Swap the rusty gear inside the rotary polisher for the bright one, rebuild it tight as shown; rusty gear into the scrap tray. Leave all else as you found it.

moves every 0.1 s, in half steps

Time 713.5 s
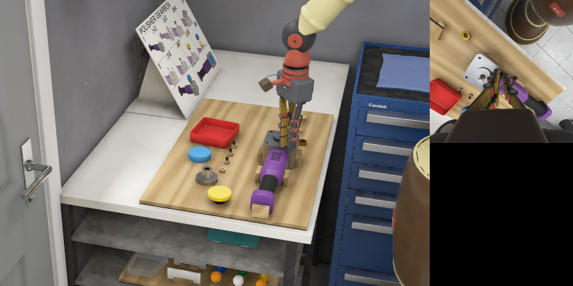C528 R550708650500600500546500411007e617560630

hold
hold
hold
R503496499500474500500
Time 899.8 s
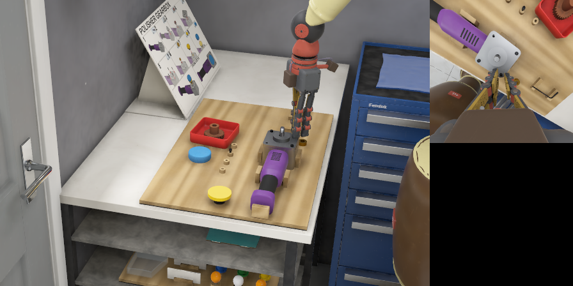C528 R557708667500600500451500587015e620560637

R500498504500380500500
R497498505500382500500
R496498502500382500500
R494498501500380500500
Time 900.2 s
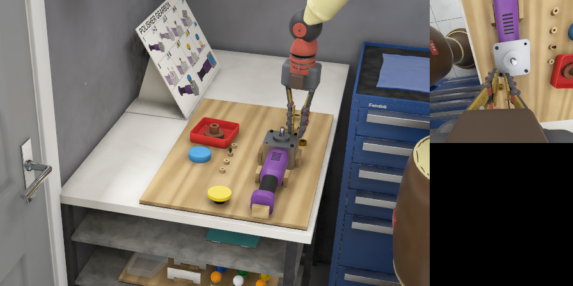C528 R556708668500600500402500522015e619561637

R496498500500380500500
R495498497502380501500
R496498495502386501500
R499498497500422500500
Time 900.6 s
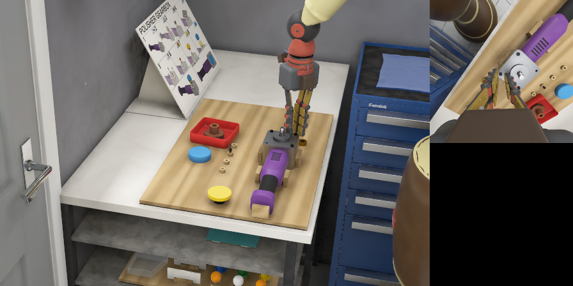C528 R555707668500600500417500445015e618561637

R501498498500466500500
R503498499
hold
hold
R503498499500500500485
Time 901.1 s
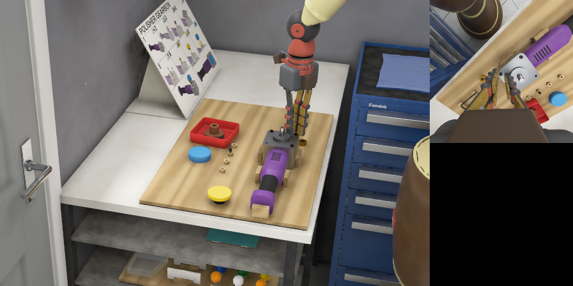C528 R555708667500600500421500439015e618561637

hold
hold
hold
hold
hold
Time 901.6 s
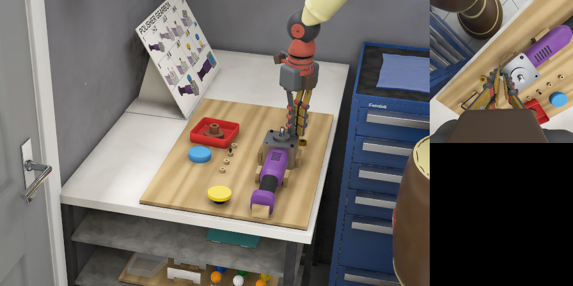C528 R555708668500600500421500439008e618561637

hold
hold
hold
hold
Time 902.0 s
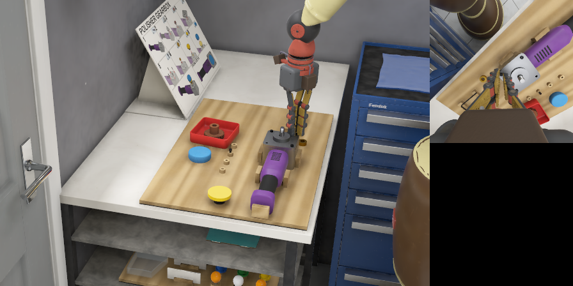C528 R555708668500600500421500439007e618561637

R502496501499522502500
R503496502499566502500
R506496502500602500500
R507496500500618500500
